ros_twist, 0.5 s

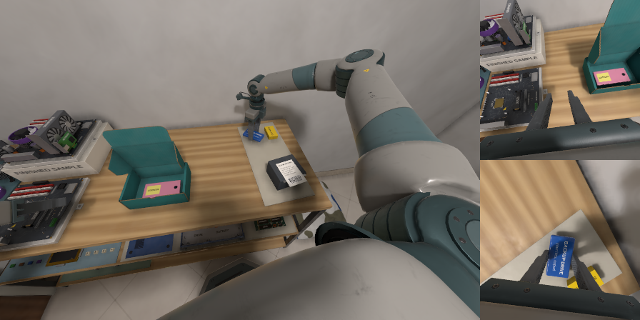R 692 -361 36, 0 0 -100, 57 -82 0, 58. L 527 389 169, 55 -15 -82, -26 -97 0, 40. Base. Head -24 50. Camera 126 -31 607, 58 -26 -77, -40 -92 0

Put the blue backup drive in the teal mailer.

right_twist: {linear: {x: -0.076, y: 0.084, z: 0.161}, angular: {x: -0.01, y: 0.00, z: 0.13}}
right_gripper: {position: 0.055}
left_twist: {linear: {x: -0.001, y: 0.000, z: 0.000}, angular: {x: 0.00, y: 0.00, z: 0.00}}
left_gripper: {position: 0.040}
cmd_vel: {linear: {x: 0.000, y: 0.000}, angular: {z: 0.000}}
head: {pan: 0.00, tilt: 0.00}
